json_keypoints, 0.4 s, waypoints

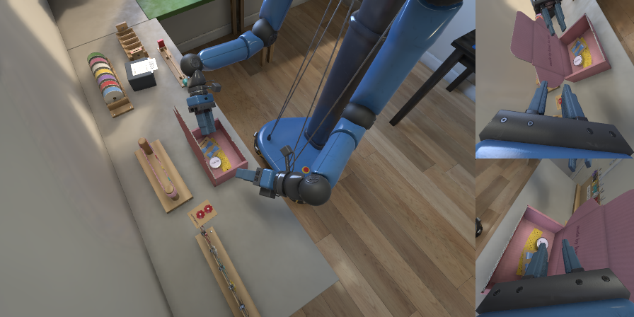R 591 -1 941, 21 76 -62, 72 31 62, 30. L 584 228 989, 45 -74 -51, -56 21 -80, 30. Base. Camera 733 470 1672, -21 -39 -89, -86 52 -2
{"right": {"points": [566.1, -92.3, 1015.2, 572.6, -9.3, 925.2, 609.0, 6.3, 956.4]}, "left": {"points": [529.7, 315.7, 1050.4, 569.6, 232.8, 969.4, 597.5, 222.2, 1009.4]}, "base": [0.0, 0.0, 0.000]}

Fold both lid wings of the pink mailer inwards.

{"right": {"points": [589.4, -138.8, 1064.8, 599.6, -68.0, 965.2, 605.2, -34.4, 1002.4]}, "left": {"points": [579.9, 305.4, 1071.5, 609.9, 228.6, 980.8, 610.2, 198.2, 1020.3]}}
